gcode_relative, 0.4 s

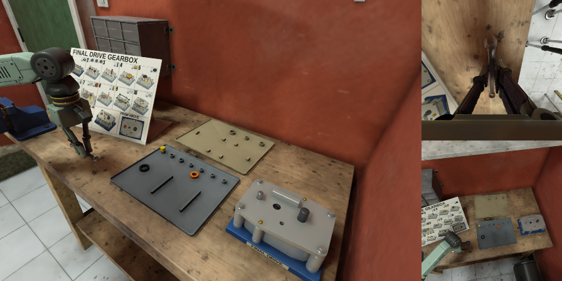R 548 59 52, 0 -1 -100, -99 12 0, 10. Base. Camera 250 -512 432, 76 37 -54, 46 -89 4

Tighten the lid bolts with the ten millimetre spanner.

G91 G1 X-24.8 Y74.8 Z-17.0 A0.2 B0.1 C0.5 S0.4
